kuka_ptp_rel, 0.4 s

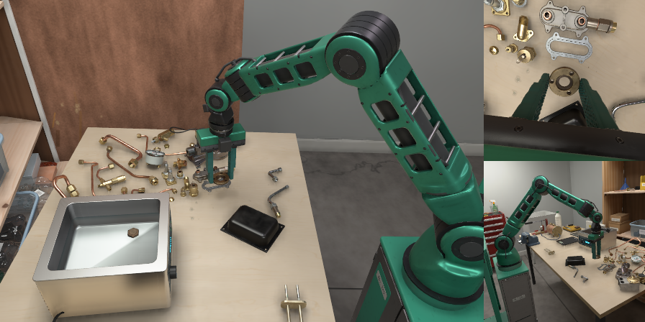R joints 18 36 -22 95 -21 49 -130, 799 -384 77, 0 0 -100, -94 -34 0, 52. Camera 774 501 830, -3 -79 -62, -100 1 4

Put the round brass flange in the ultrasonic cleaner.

PTP_REL {A1 -2.96, A2 -3.61, A3 2.98, A4 -5.50, A5 0.22, A6 8.74, A7 6.38}
GRIP(41.9)
